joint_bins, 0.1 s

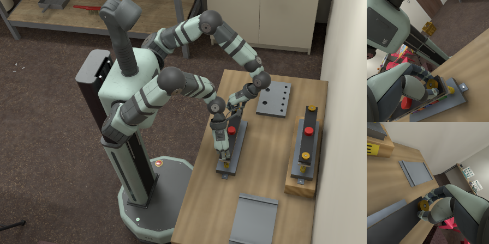R joints 138 -12 41 111 63 -27 81, 435 -119 130, 0 1 -100, 32 -95 -1, 19, tips 11 23 105, 21 55 106, 5 53 105, -8 36 47. L joints 129 0 14 86 -18 -77 -138, 437 107 133, 0 0 -100, 97 24 0, 20, tips 13 -23 104, 20 -55 105, 6 -56 105, -8 -36 47. Torso joints 749. Base. Camera 685 -955 1461, -27 56 -78, 95 28 -13

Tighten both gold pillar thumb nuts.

128 128 128 129 128 129 127 15 126 122 130 129 132 129 128 130 129 128 128 128 128 129 129 128 128 129 129 19 128 134 130 129 126 129 128 126 130 128 128 128 128 128 128 128
